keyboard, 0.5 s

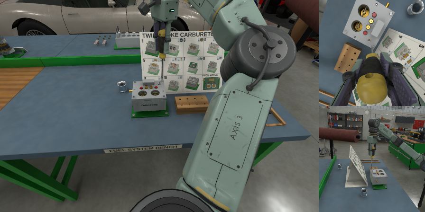R 14 207 525, 0 100 0, -53 0 85, 30. Base. Head 13 45. Camera 1334, 0 70 71, 100 0 0

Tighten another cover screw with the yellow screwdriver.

> a2 w2 q61 x8
